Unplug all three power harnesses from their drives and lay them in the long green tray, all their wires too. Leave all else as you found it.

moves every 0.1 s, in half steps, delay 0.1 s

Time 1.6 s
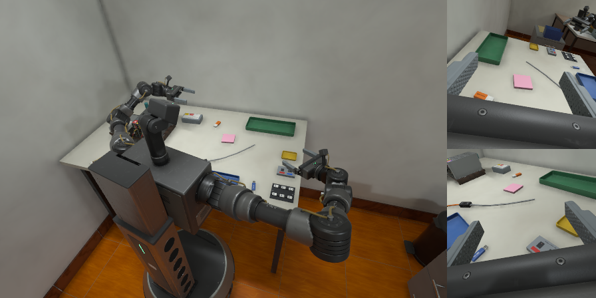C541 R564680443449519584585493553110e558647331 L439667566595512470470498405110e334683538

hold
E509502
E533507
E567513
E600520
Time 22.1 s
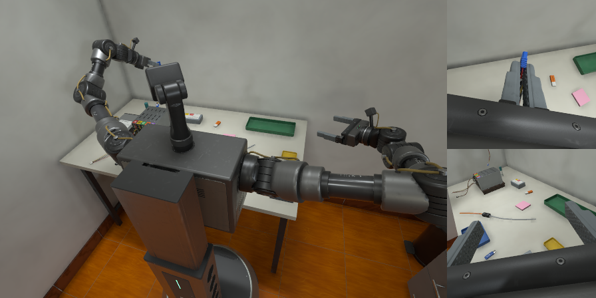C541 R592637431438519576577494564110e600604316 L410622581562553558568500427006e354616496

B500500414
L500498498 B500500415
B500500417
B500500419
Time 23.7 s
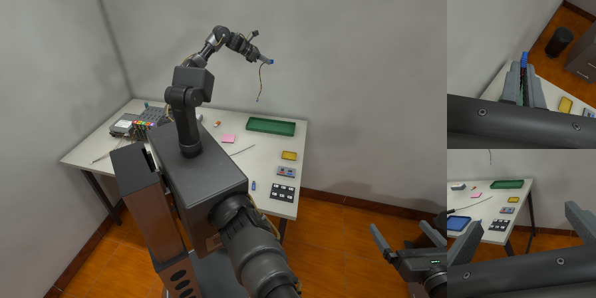C541 R597637332501519598600494500110e533604240 L553622563584553505506500400006e450617533

L498500501
hold
hold
hold
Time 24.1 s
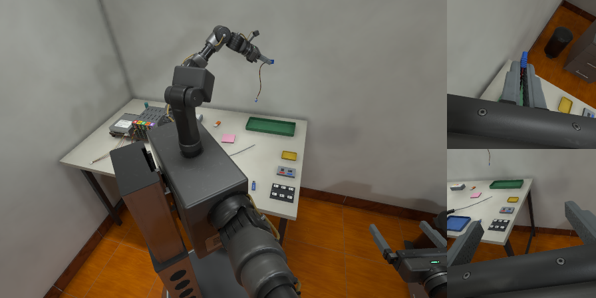C541 R598637332501519598600494500110e534604240 L552622563584553505506500400006e450617533

hold
hold
hold
hold
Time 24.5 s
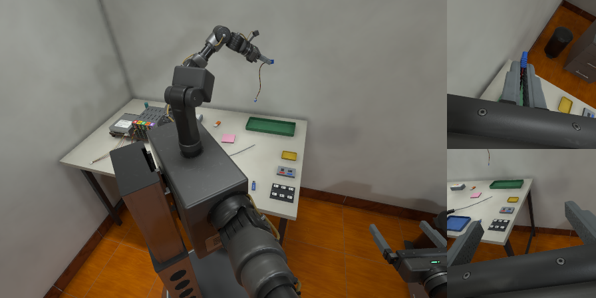C541 R598637332501519598600494500110e534604240 L552622563584553505506500400006e450617533

hold
hold
hold
hold
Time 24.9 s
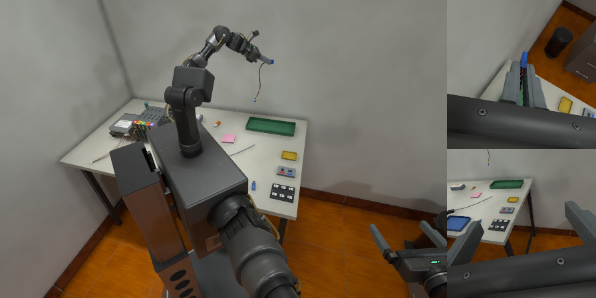C541 R598637332501519598600494500110e534604240 L552622563584553505506500400006e450617533

hold
hold
hold
L500510500
L500520500
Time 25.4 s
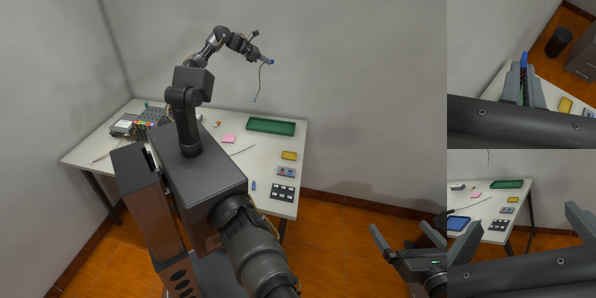C541 R598637332501519598600494500110e534604240 L552622563584553505506500400006e450617533

L499536503
L499548503499500503500
L499566503
L501576502501500502500
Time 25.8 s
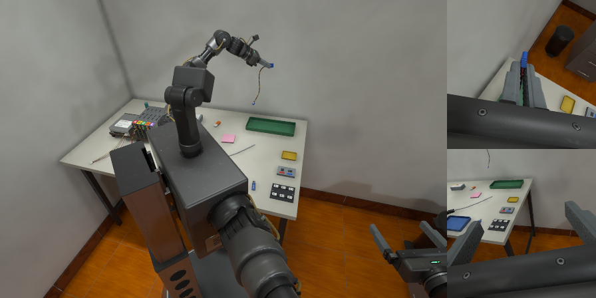C541 R598637332501519598600494500110e534604240 L552630564584554505506500400006e447622534

L501592502501500502500
L501602502500500504500
L502608499
L508606497
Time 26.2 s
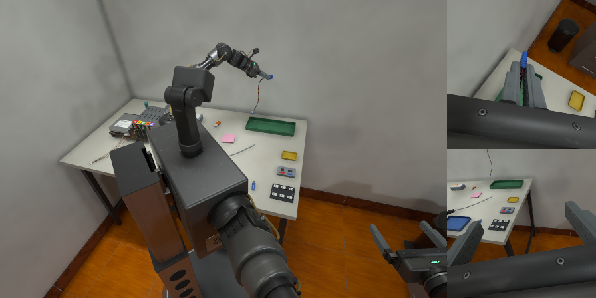C541 R598637332501519598600494500110e534604240 L552649564583556505506500400006e443632535

L516598492499500503500
L526592484500502504500
L537584478
L545580473501500504500
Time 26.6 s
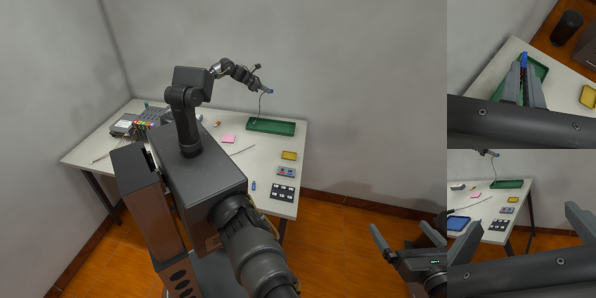C541 R598637332501519598600493500110e534604240 L556669562581558504505500400006e445640534

L556576467500498504500
L563574462500498504500
L566576461500500504500
L566576461500500506500
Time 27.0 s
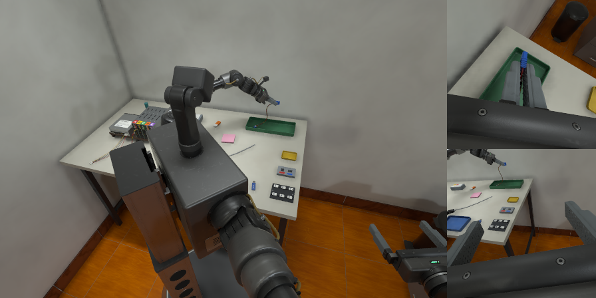C541 R598637332501519598600494500110e534604240 L568684555580560504505500400006e456647532

L561582463500500506500
L554582467500500506500
L543586473500500506500
L537582478500500506500
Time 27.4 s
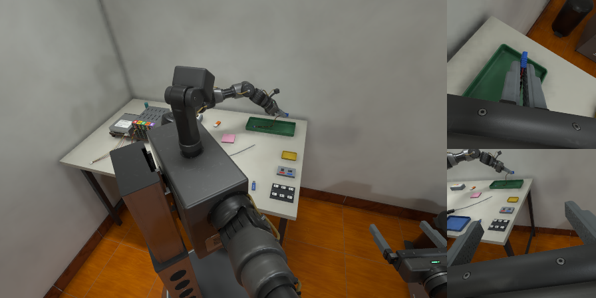C541 R598637332501519598600494500110e534604240 L580701548577564503505500400006e468654528

L526576484500498506500
L519564489
L511552494501500504500
L507540495501500504500
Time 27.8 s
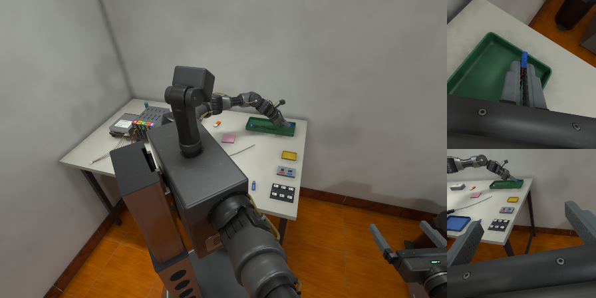C541 R598637332501519598600494500110e534604240 L585716545574567504506500400006e475660524

L505526496
L501518497
L498510501
L500504500498500501500
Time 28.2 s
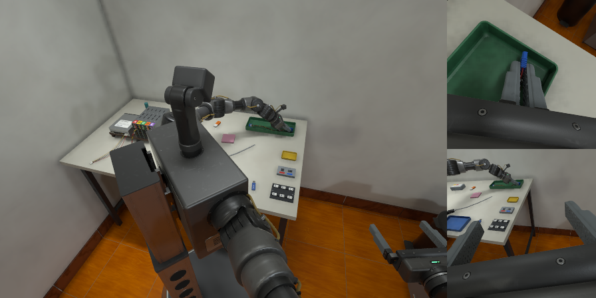C541 R598637332501519598600494500110e534604240 L586721544573568504506501400006e477661523

hold
hold
hold
hold
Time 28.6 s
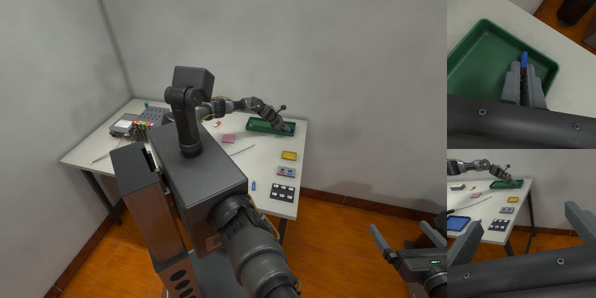C541 R598637332501519598600494500110e534604240 L586722544573568504506500400006e477662522

L498500501500500500514
hold
hold
hold
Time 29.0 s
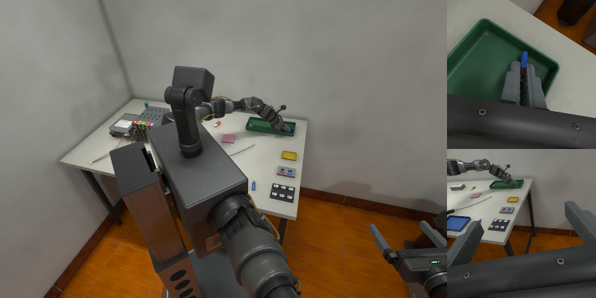C541 R598637332501519598600494500110e534604240 L586722544573568504506500400017e477662522

L500496500
L496478500
L489456498501500497500
L477434496
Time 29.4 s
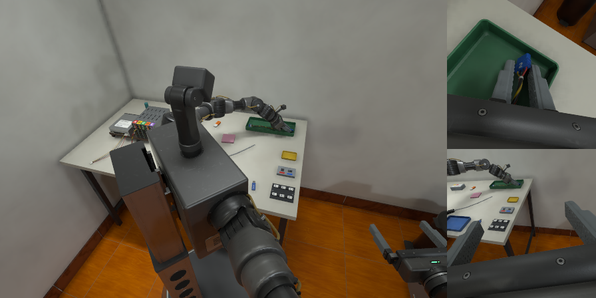C541 R598637332501519598600494500110e534604240 L586719544573568504506500400020e475660524

L468422493500500496500
L453420481500500496500
L436428470500498494500
L427432463501498491500
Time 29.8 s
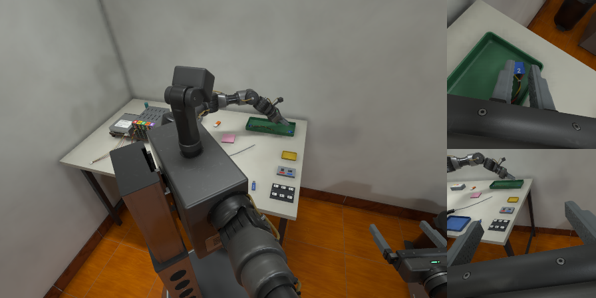C541 R598637332501519598600494500110e534604240 L578704541575566505506501400020e462655530

L422434461499498492500
L421434459499498492500
L423436458500498494500
L425438459500498494500
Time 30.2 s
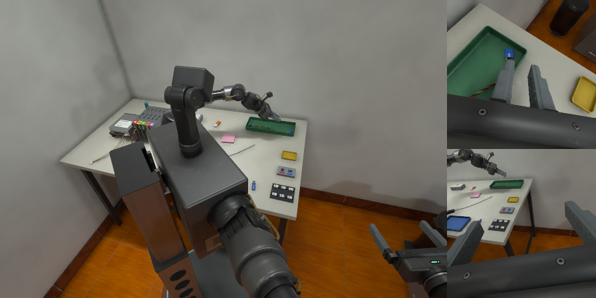C541 R598637332501519598600494500110e534604240 L562691533579561507508501400020e443650533

L431442464500498494503
L445456471500500494500
L463468480
L481482490499500498500
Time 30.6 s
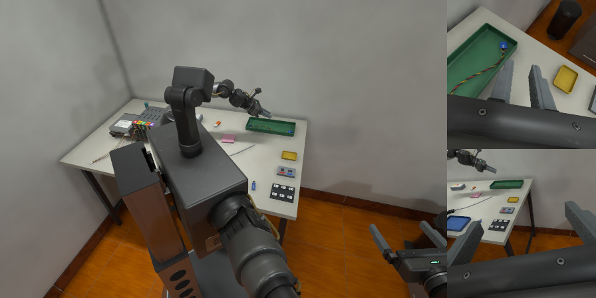C541 R598637332501519598600493500110e534604240 L549680527581558508510501400023e431645533

hold
hold
hold
hold
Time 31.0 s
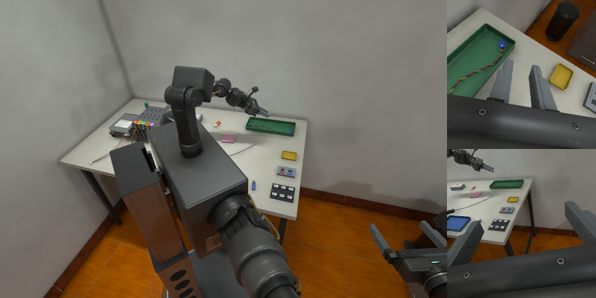C541 R598637332501519598600494500110e534604240 L548678526582557508510501400023e431644533

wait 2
B500500502
B500500508
B500500517
B500500526
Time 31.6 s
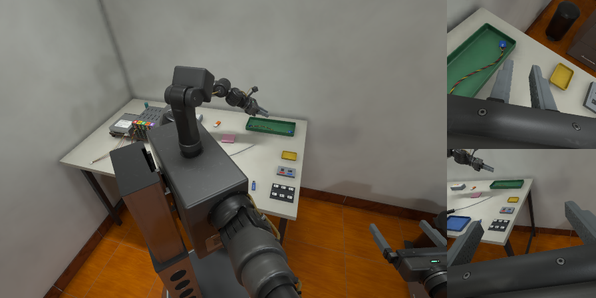C541 R598637334500519598600494502110e537604242 L546678527581557510511501401023e427644533

R499500504 L496502501 B500500535
B500500544
B500500552
L499498502 B500500559
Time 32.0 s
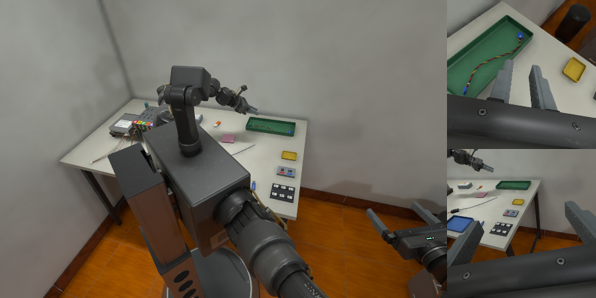C541 R602638350489519597599494513110e553604253 L528679536580557518522501402023e407644528

B500500565
R500498502 B500500571
L498500500 B500500574
B500500580
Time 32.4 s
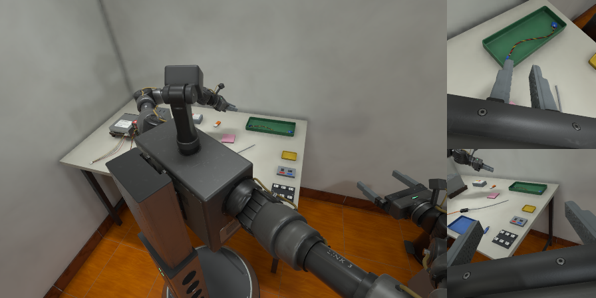C541 R604637379470519593595494532110e575604275 L495678547575557533541501409023e377644515

B500500582
L498500500 B500500584
B500500584
B500500584
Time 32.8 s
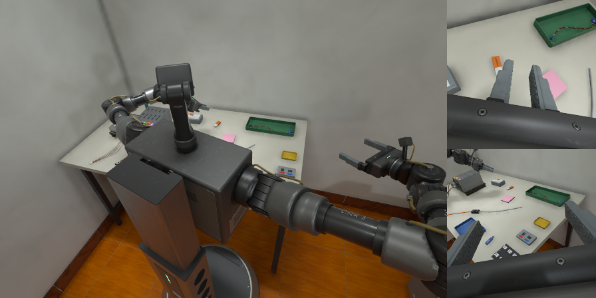C541 R598637415448519583584494554110e596604306 L452679551564557550561500421023e346644491

R500500500 B500500585
B500500581
B500500578
B500500573
